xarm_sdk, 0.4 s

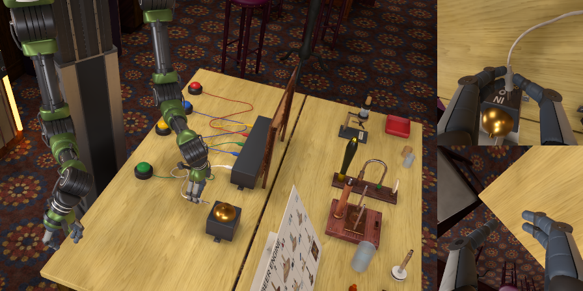R 502 -399 122, 0 0 -100, 0 100 0, 40, tips 0 -29 145, 12 28 147, -12 28 147. L 562 67 78, 16 -20 -97, -40 88 -25, 8, tips 0 11 143, 12 -13 145, -12 -14 145. Base. Camera 1408 -619 1277, -56 51 -65, 63 77 7
right.set_servo_cartesian([502.3, -399.2, 121.7, -180.0, 0.2, 179.9])
right.set_gripper_position(268)
right.move_thumb(0.0, -28.9, 145.5)
right.move_index(11.5, 27.9, 146.7)
right.move_middle(-11.5, 27.9, 146.7)
left.set_servo_cartesian([562.3, 67.2, 77.9, -165.5, 3.4, -154.6])
left.set_gripper_position(52)
left.move_thumb(0.0, 11.5, 142.5)
left.move_index(11.5, -13.2, 145.1)
left.move_middle(-11.5, -13.5, 145.0)
base.move(0.0, 0.0, 0.0)

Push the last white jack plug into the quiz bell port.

right.set_servo_cartesian([502.6, -399.5, 121.3, -180.0, 0.2, 179.9])
right.set_gripper_position(270)
right.move_thumb(0.0, -29.0, 145.0)
right.move_index(11.5, 28.0, 146.2)
right.move_middle(-11.5, 28.0, 146.2)
left.set_servo_cartesian([580.2, 43.0, 49.5, -168.0, 0.3, -153.3])
left.set_gripper_position(0)
left.move_thumb(0.0, -13.8, 128.9)
left.move_index(11.5, 11.8, 132.1)
left.move_middle(-11.5, 10.5, 133.0)
base.move(0.1, 0.0, 0.0)
